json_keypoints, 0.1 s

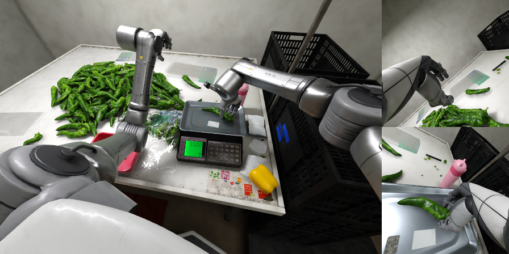R 680 172 118, -9 9 -99, 97 -22 -11, 34, tips 14 24 134, 25 74 135, 7 73 135, -11 74 131. L 720 521 319, 50 13 -86, -86 -8 -51, 51, tips 13 -17 134, 25 -84 136, 7 -84 135, -11 -84 131. Camera 125 42 639, 58 33 -75, 50 -87 0
{"right": {"points": [691.0, 161.4, 237.5, 654.2, 177.8, 121.3, 706.2, 165.9, 115.5], "thumb": [14.2, 23.8, 133.6], "index": [24.7, 74.1, 135.3], "middle": [6.6, 73.3, 135.4], "ring": [-11.2, 73.8, 131.4]}, "left": {"points": [660.1, 505.0, 422.4, 689.2, 517.7, 301.4, 750.0, 523.4, 337.4], "thumb": [13.1, -17.0, 134.1], "index": [24.7, -83.9, 135.9], "middle": [6.5, -84.2, 135.4], "ring": [-11.3, -84.3, 131.4]}}

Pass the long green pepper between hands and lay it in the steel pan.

{"right": {"points": [691.4, 161.1, 237.5, 654.1, 177.8, 121.4, 707.2, 165.5, 115.5], "thumb": [14.3, 24.0, 133.5], "index": [24.7, 75.0, 135.3], "middle": [6.6, 74.2, 135.4], "ring": [-11.2, 74.0, 131.2]}, "left": {"points": [660.1, 505.0, 422.5, 689.3, 517.6, 301.5, 749.8, 523.4, 337.3], "thumb": [13.2, -16.7, 134.1], "middle": [6.5, -83.6, 135.3], "ring": [-11.3, -83.9, 131.3]}}
